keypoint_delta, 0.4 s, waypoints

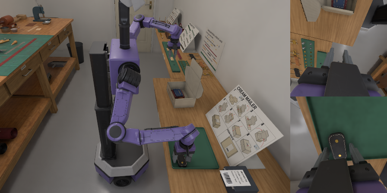R 233 822 555, 0 100 1, 99 -1 13, 67. L 252 594 1368, 0 100 0, -99 0 -11, 31. Base. Camera 841, 3 60 80, 100 -5 0

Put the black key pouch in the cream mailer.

R500501500529499504470499496 L500500500 B500500500
